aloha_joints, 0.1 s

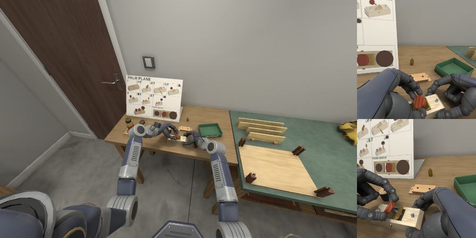R joints -31 19 24 81 27 -51 17, 565 21 22, 7 72 -69, 100 -8 1, 32, tips 16 26 124, 24 72 125, 6 73 125, -10 43 56, -22 41 51. L joints 5 23 1 81 46 -69 0, 570 77 58, -4 -71 -71, -99 10 -5, 23, tips 15 -28 124, 24 -67 125, 6 -66 125, -10 -40 59, -21 -41 54. Torso joints 619. Base. Head 6 43. Camera 115 9 625, 73 8 -68, 11 -99 0
[0.084, 0.407, 0.010, 1.413, 0.809, -1.203, 0.005, 0.24, 0.015, -0.028, 0.124, 0.024, -0.067, 0.125, 0.006, -0.066, 0.125, -0.010, -0.040, 0.059, -0.021, -0.041, 0.054, -0.542, 0.328, 0.425, 1.418, 0.479, -0.895, 0.300, 0.33, 0.016, 0.026, 0.124, 0.024, 0.072, 0.125, 0.006, 0.073, 0.125, -0.010, 0.043, 0.056, -0.022, 0.041, 0.051, 0.619, 0.000, 0.000, 0.000, 0.106, 0.751]

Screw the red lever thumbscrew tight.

[0.015, 0.428, -0.004, 1.493, 0.515, -1.289, 0.530, 0.24, 0.015, -0.028, 0.124, 0.023, -0.066, 0.125, 0.006, -0.066, 0.125, -0.010, -0.040, 0.058, -0.021, -0.041, 0.053, -0.541, 0.328, 0.425, 1.413, 0.481, -0.897, 0.297, 0.18, 0.018, 0.058, 0.112, 0.021, 0.054, 0.121, 0.006, 0.059, 0.121, -0.011, 0.043, 0.056, -0.021, 0.041, 0.052, 0.619, 0.000, 0.000, 0.000, 0.104, 0.751]
